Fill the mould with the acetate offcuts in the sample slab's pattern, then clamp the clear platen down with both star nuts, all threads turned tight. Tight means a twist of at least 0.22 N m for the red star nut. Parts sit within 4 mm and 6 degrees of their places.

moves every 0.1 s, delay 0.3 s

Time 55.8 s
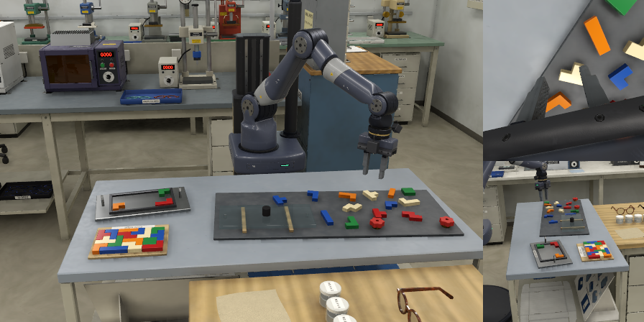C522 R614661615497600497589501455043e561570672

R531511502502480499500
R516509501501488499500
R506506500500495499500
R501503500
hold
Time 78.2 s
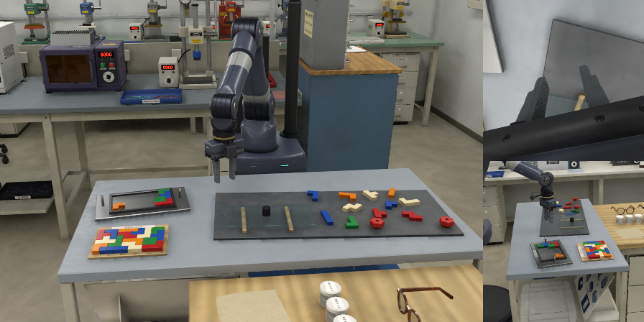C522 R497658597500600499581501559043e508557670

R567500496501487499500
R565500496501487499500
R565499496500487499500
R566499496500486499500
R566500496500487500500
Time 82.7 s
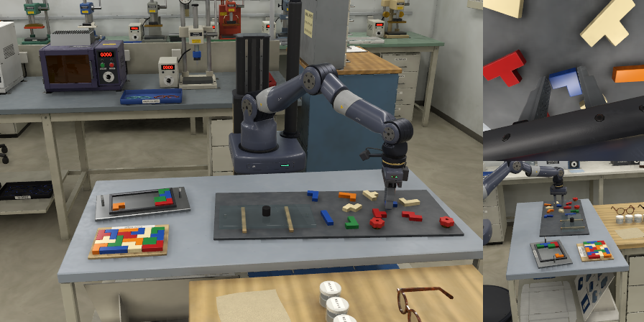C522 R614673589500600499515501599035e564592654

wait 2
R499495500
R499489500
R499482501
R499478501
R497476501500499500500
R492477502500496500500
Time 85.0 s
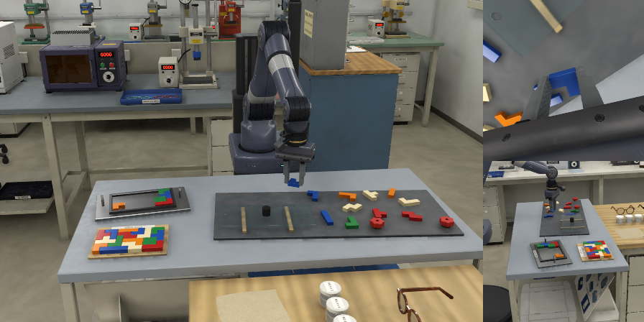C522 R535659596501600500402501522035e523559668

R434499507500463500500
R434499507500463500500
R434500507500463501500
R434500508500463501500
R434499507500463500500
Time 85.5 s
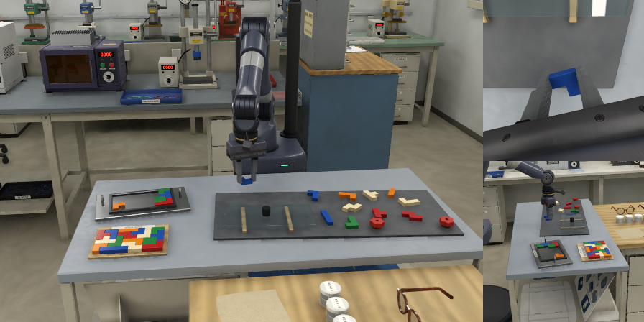C522 R499659599501600500411501454035e508557670

R434499507499462500500
R436500507499463501500
R435503507500463501500
R435506507500463500500
R439509507499465500500
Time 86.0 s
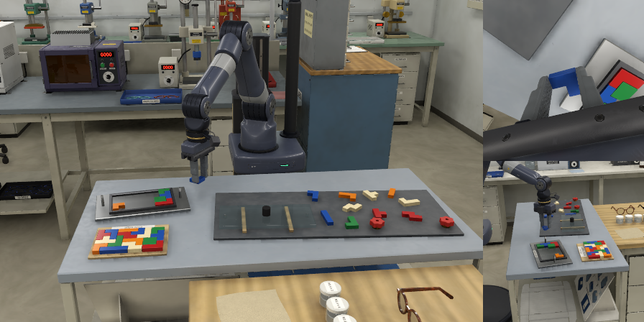C522 R463659602501600500461500408035e493561670

R448511506499470501500
R461512505500478501500
R475512503500486501500
R489509501500493500500
R497506500500497500500
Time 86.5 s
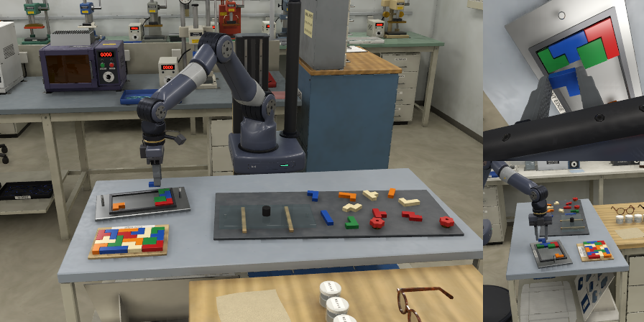C522 R432664604501600500518500402035e477571667

hold
R501500501
hold
hold
hold
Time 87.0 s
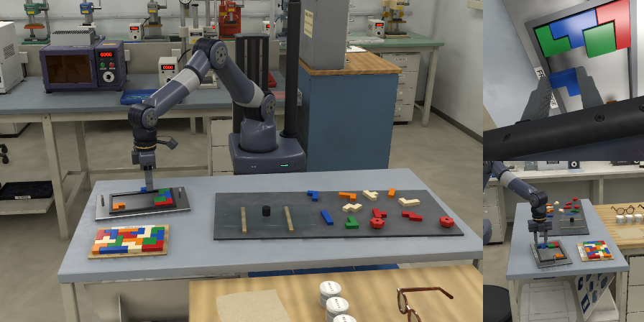C522 R429667604500600500525500403035e474573666

hold
R501499501
R502499501
hold
R501500500
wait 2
R500500501499500500500
R500501501
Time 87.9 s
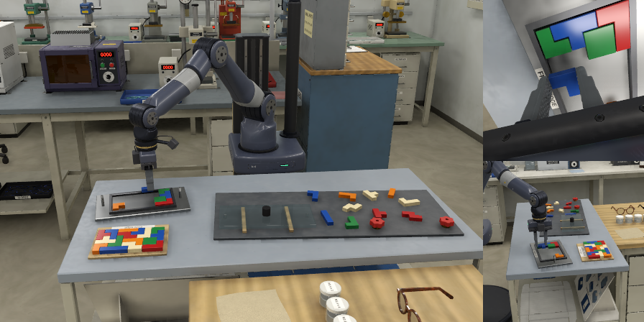C522 R430668604500600500525500403035e475573666

R500503501
R500504500
R500504500
R500503501500500501500
R501504501
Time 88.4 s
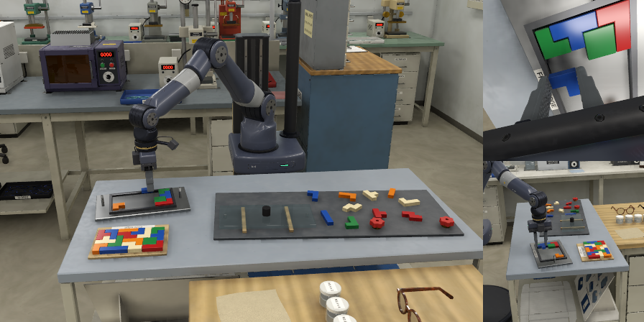C522 R430669604501600500525499403035e474574666

R501504500
R500504501
R500504501
R501503501
hold
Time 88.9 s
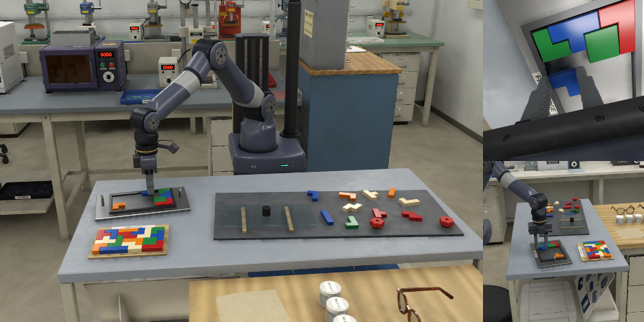C522 R430671604500600500525500403035e474574665

hold
hold
R500499500500500500510
R500499500500500500505
hold
hold
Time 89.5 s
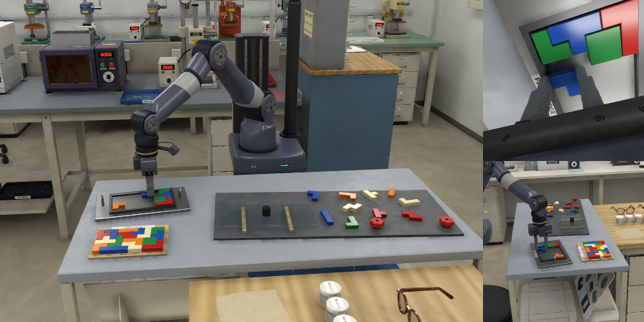C522 R430672604500600500525500403035e474575665

R500498501
R500494501
R502489501500501500500
R505484501500503500500
R514483501500509500484
R527483501500517500500
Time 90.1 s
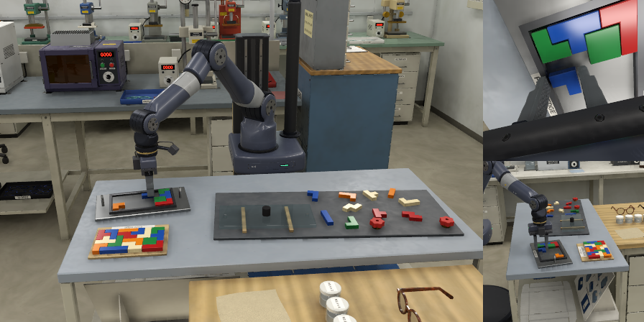C522 R430671604500600500525500403040e474574665

R542487500500527500500
R554492501500536500500
R562497501500541500500
R566498501500544500500
R567499501500545499500
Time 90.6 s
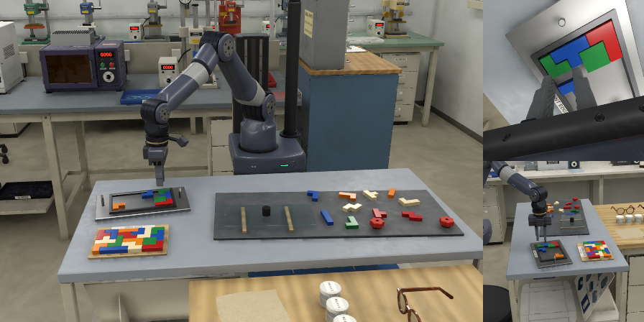C522 R444663604500600500492500400024e485565669

R566499501500545499500
R566500501500545500500
R566500501500545500500
R566499501500545499500
R566499500500545499500
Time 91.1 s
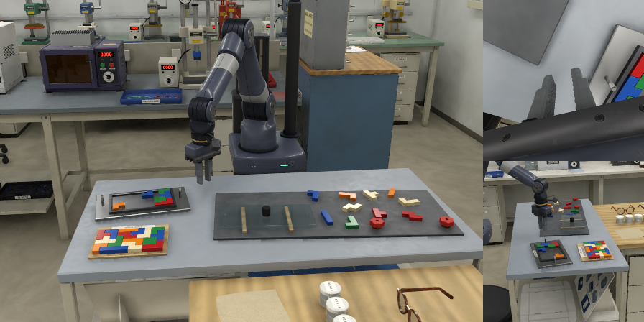C522 R480663605499600499421499438024e502557673

R566499500500545499500
R567500501500545499500
R566500501500545499500
R565500500500545500500
R566500500500545500500
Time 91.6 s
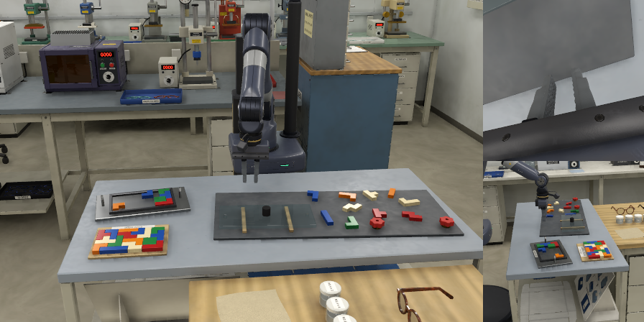C522 R516663606499600500402499518024e517554675

R565499500500544499500
R566499500500545499500
R566501500499545499500
R563503501499543499500
R557505501500540499500
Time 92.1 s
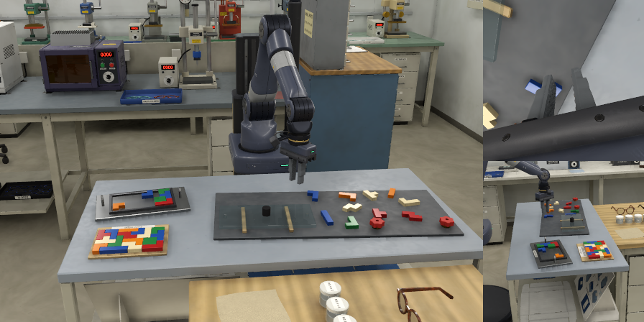C522 R553663607499600500447500585024e532557673

R545506500500532500500
R531507500500522500500
R517506500500513499500
R506505500500506499500
R501502500
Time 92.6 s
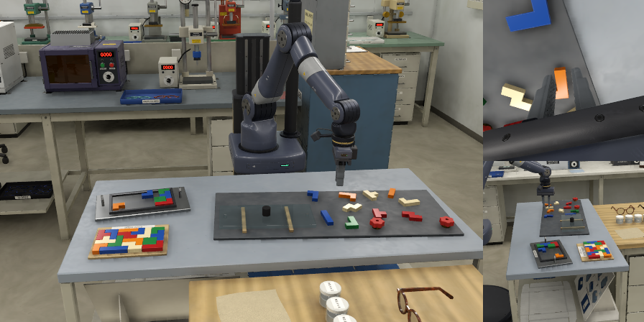C522 R583666608499600500515500599024e546563670

hold
hold
hold
hold
hold
R497499501
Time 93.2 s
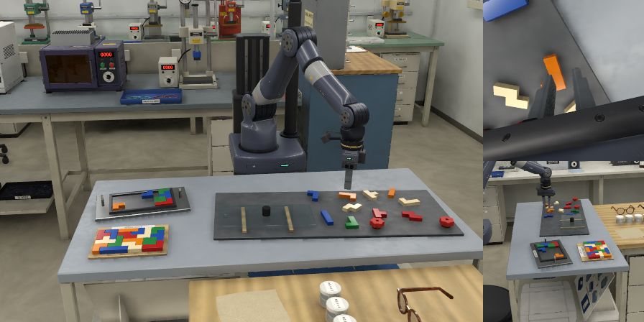C522 R586668608500600500523500597024e547564669

hold
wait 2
R499500499
R498500498
R497502496
R497503495
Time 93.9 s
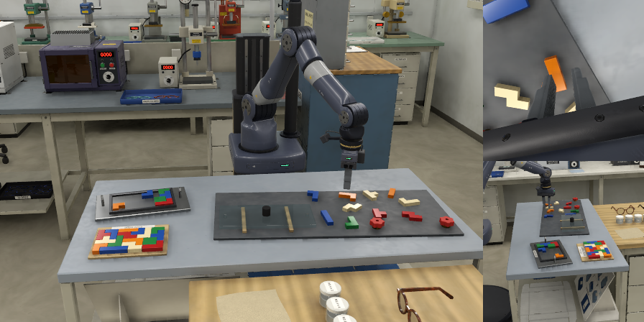C522 R586668608500600500523500597024e547564669

R498505495499501500500
R498505496
R498506498
R499507500
R500507501
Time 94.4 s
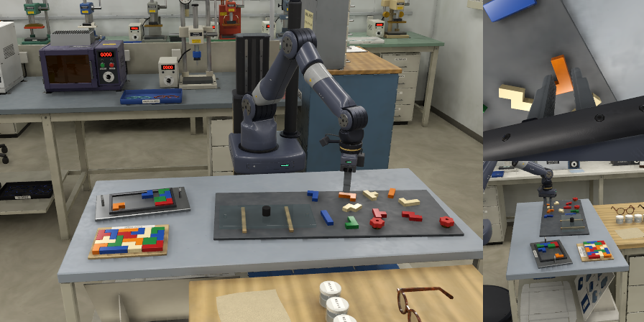C522 R585670606500600499524501597024e547566667

R500505501
R499502501
R499501501
hold
hold
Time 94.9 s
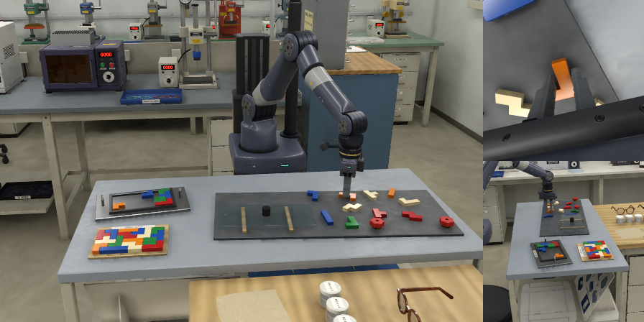C522 R585673605500600499524501597024e548568665

R499499501500500500489
hold
hold
hold
hold
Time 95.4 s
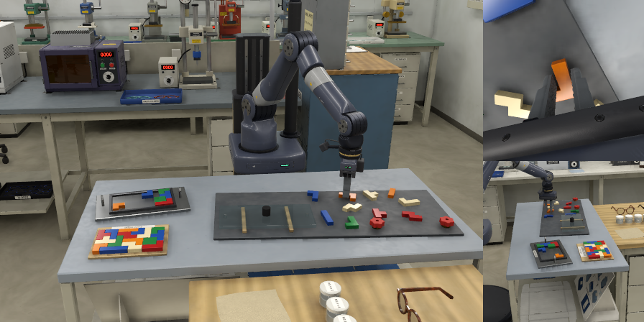C522 R585674605500600499524501597017e548568665

R499499500500500499495
hold
R499499501500500500500
hold
R499498501
R499495501
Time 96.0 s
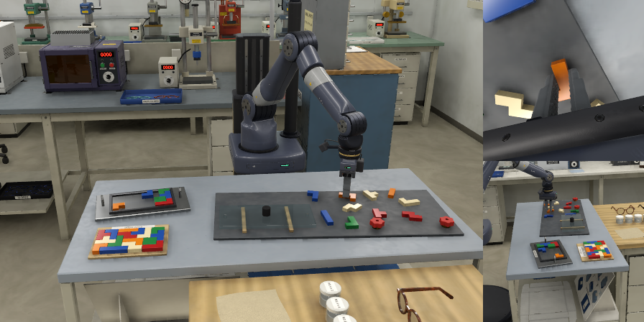C522 R585674605500600500524500597016e548568665

R499490501
R499485500
R499480500
R496479500
R492480500500499500500
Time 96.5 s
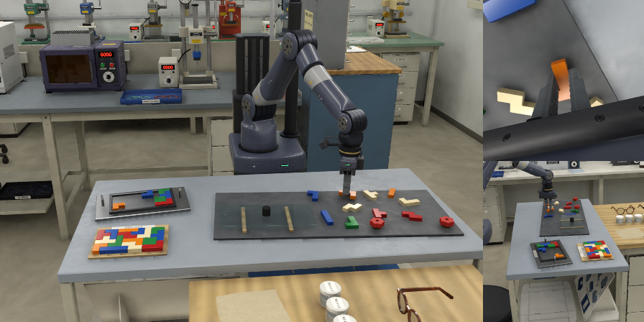C522 R585670605500600499524501597016e547566667

R479485500500498500500
R465490499500497500500
R450495498500496500500
R440498496500495500500
R434499496500494500500
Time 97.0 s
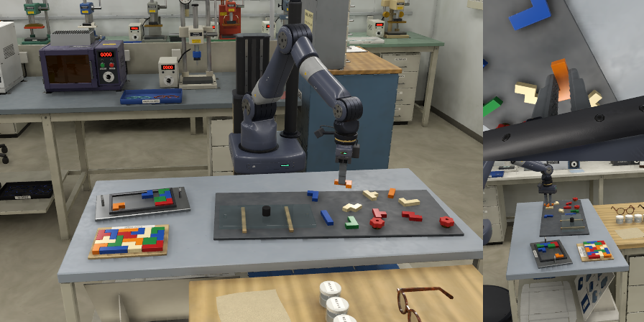C522 R578662605500600499522501598016e544562670

R432500497500494500500
R432499497500494500500
R432499496500494501500
R433499496500494501500
R432499496500494501500
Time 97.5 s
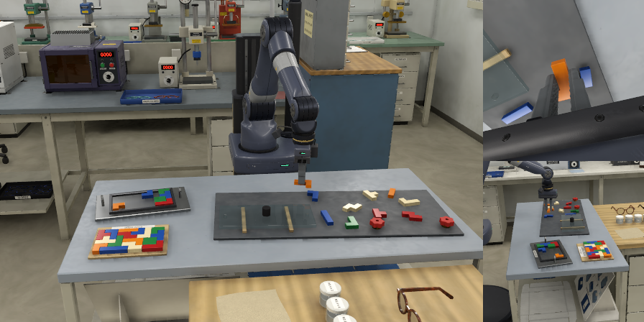C522 R541661602501600500510500599016e526557671

R433499496500494500500
R433500496500494500500
R433500497500494501500
R433499497499494501500
R433499496499494501500
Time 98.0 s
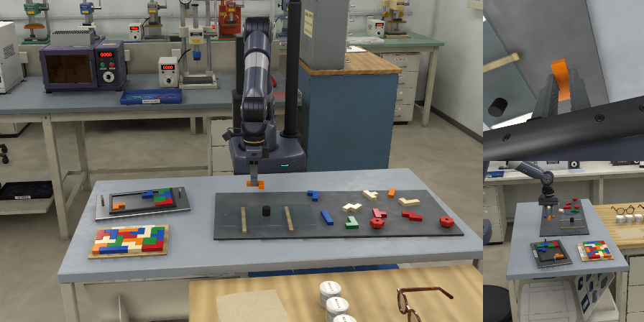C522 R504661598501600500499500600016e510558670

R433500496500494500500
R433500496500494500500
R433500497500494501500
R433501497500494501500
R434503496500495500500
